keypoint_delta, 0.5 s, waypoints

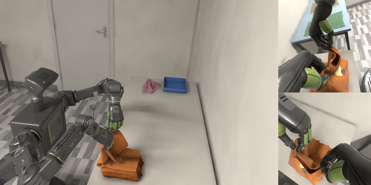R -147 797 942, -19 89 41, 98 20 2, 0, tips 15 48 120, 21 56 124, 4 57 124, -12 55 121, -28 56 109. L -127 785 1045, -20 98 5, -33 -12 94, 0, tips 16 -45 122, 20 -58 125, 4 -55 124, -12 -52 121, -28 -54 110. Base. Camera 1827, 2 47 88, 100 -4 0

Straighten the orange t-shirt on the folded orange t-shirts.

R506497511481502478480502487t501507497i499494498m500497499r500500500l500500500 L504501492508502498503500497t501488495i500510496m500504498r500499500l500500500
